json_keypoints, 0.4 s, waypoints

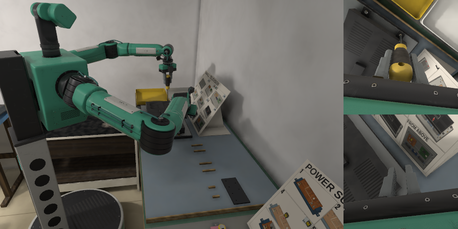R 587 -348 138, 62 36 -70, 50 -87 0, 18. L 738 21 200, 2 0 -100, 99 -11 2, 33. Base. Camera -192 -1115 684, 58 68 -45, 77 -64 3
{"right": {"points": [512.3, -391.3, 222.1, 577.0, -331.7, 138.4, 596.0, -364.6, 138.3]}, "left": {"points": [736.1, 20.2, 319.6, 764.2, 17.8, 200.0, 712.0, 23.4, 199.2]}, "base": [0.0, 0.0, 0.000]}

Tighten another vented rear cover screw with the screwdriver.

{"right": {"points": [512.9, -391.2, 221.8, 577.6, -331.5, 138.0, 596.6, -364.5, 137.9]}, "left": {"points": [738.6, 20.4, 316.5, 745.2, 11.1, 196.6, 734.7, 28.1, 196.4]}, "base": [0.0, 0.2, 0.001]}
